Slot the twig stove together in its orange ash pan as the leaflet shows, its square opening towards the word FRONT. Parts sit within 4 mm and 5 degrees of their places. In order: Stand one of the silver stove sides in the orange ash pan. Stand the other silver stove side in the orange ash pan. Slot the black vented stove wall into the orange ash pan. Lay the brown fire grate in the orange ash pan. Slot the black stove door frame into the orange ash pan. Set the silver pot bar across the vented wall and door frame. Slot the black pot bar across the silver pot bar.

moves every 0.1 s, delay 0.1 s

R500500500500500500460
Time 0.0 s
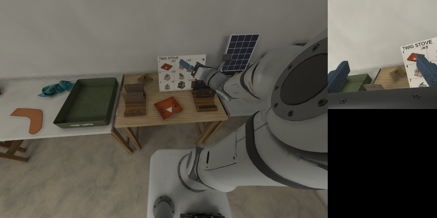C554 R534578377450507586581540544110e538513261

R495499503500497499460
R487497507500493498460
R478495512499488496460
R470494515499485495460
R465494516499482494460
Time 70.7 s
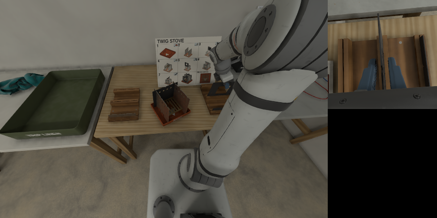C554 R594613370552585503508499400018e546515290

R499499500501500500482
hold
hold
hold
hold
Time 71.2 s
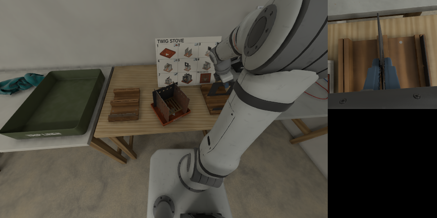C554 R594613370552585504508500400002e546515290

hold
R500499500
R500493500500500500500
R500485500
R500477500
R500473500
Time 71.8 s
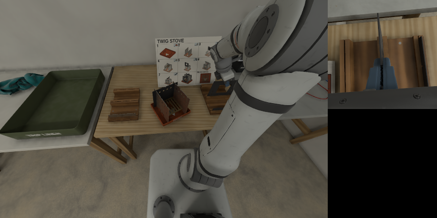C554 R594609370552586503508499400002e545515289

R500475500
R500480500
R500489500
R500495500
hold
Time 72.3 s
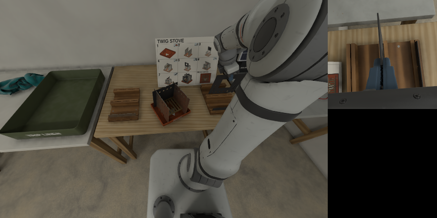C554 R594600371552585504508500400002e544514284

hold
R492491496
R483482491
R471473485
R464470482
R460469481500498500500
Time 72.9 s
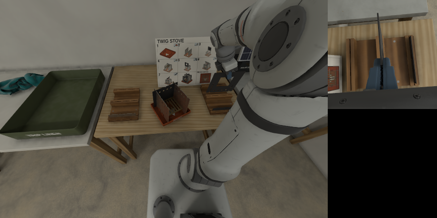C554 R586593367552585504508500400002e542513278

R458470480500495500500
R457472479500492500500
R455473479500490500500
R454475479500489500500
R454477479500489501500
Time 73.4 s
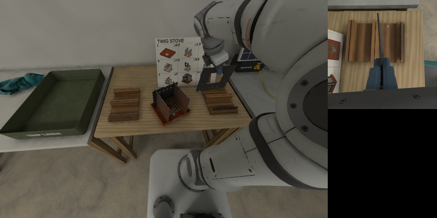C554 R564579357552585510520500402002e541513261

R453481479499489501500
R452484479499489500500
R450489478500489500500
R450493477500489501500
R451502478500490501500
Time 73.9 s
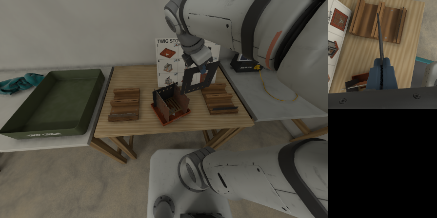C554 R538570345548585521540500408002e549514248

R453510480499491500500
R463516484499493500500
R475516489
R488511495
R495504498500499500500
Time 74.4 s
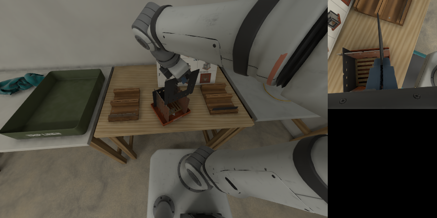C554 R523576338546585525548499412002e553515250

hold
hold
hold
hold
R500504501500501500500
R500509502
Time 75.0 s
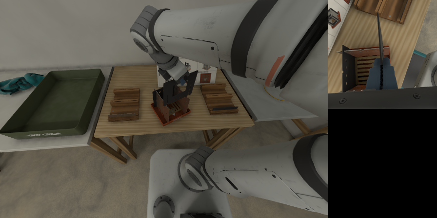C554 R522576338546585525549499413002e553514251

R500514502
R500516501
R500519500
R499522500
R500524500
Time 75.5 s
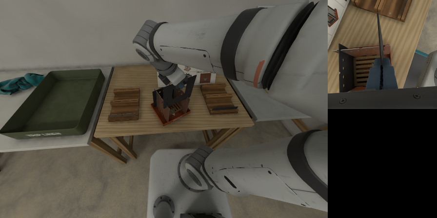C554 R522585338546585525548499412002e551514253

R500525499
R500525500
R499524500
R499524500
R499525499
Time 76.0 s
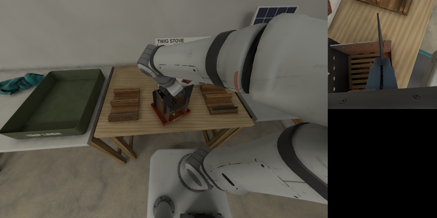C554 R522598338546585525548499412002e549513256

R499526501
R500524500
R499522500
R499520500
R499516501
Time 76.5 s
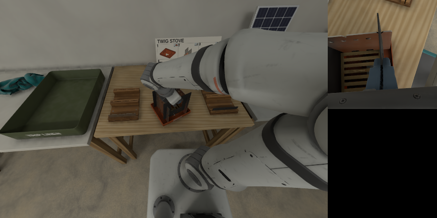C554 R522609338546585525548499412002e546513260

R500512501
R500506500
R499503500
hold
hold
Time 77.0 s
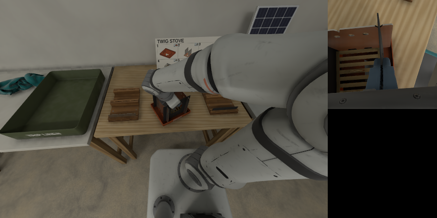C554 R522614338546585525548499412002e543512263

R499502500500500501514
hold
hold
R500501500
R501500500500500500500
hold
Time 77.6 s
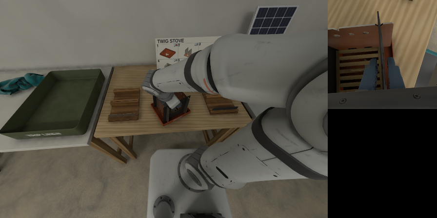C554 R522615338546585525548500412016e543512263

R500493500
R500482500
R497469500501500501518
R493458500502500501500
R484460500506500504500
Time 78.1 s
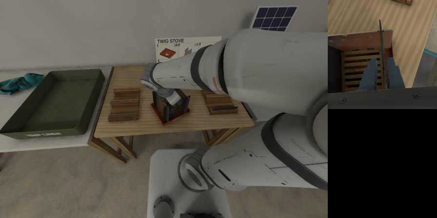C554 R521606338545585525548500412019e546513260

R473473501511500508500
R466487502514500512500
R464495502514499515500
R466499502512499517500
R466501501510499518500
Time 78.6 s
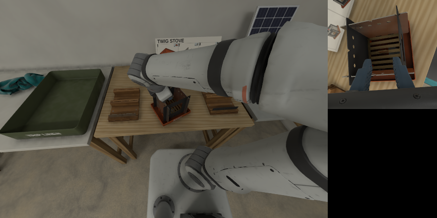C554 R507596339530585542546526415034e553514255

R466503501508500519500
R465504500505500520500
R466505500503499520500
R466506500501499521500
R466508499499499521500
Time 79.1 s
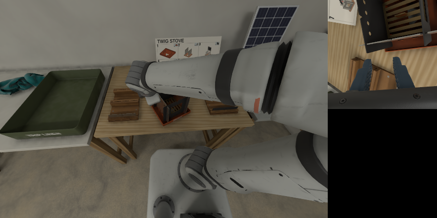C554 R488599339498586552532550419034e556514254

R467509498496499520500
R467511498493499519500
R468511497491500519500
R469512497490500518500
R470514496488499516500
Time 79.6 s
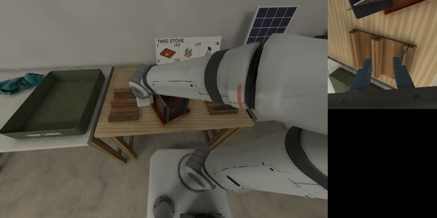C554 R473603338472586543517549414034e553514256

R471516497486499514500
R472517496484499513500
R473518496482500511500
R474518495481500510500
R475521495481499507500
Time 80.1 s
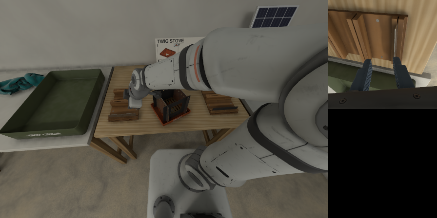C554 R459612336453586520508527404034e542512265

R477523495481499505500
R480526495483499502500
R483526496487500501500
R488520497493500500500
R494510499
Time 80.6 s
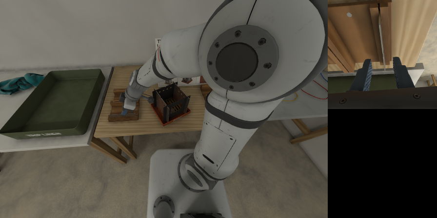C554 R449624334448585496507500400034e528514281

hold
hold
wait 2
R496506500
R492513500500500500484
R490517500
